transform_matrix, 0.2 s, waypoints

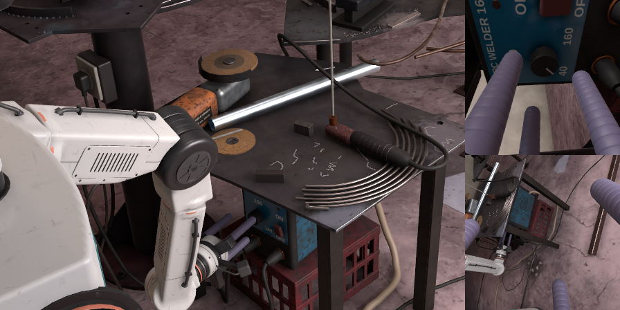R 681 -332 736, 50 75 -44, 82 -57 -2, 116. L 607 501 298, 92 39 -9, 1 -25 -97, 56. Camera -13 -632 1377, 39 72 -57, 85 -53 -8
right matrix: 0.266 0.822 0.503 0.681 0.348 -0.569 0.745 -0.332 0.899 -0.023 -0.437 0.736; gripper: 0.116
left matrix: 0.401 0.007 0.916 0.607 -0.887 -0.249 0.390 0.501 0.231 -0.969 -0.094 0.298; gripper: 0.056

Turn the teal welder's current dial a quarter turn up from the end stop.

right matrix: 0.265 0.822 0.504 0.681 0.349 -0.569 0.745 -0.332 0.899 -0.022 -0.437 0.737
left matrix: 0.292 0.039 0.956 0.630 -0.928 -0.232 0.293 0.509 0.233 -0.972 -0.032 0.290
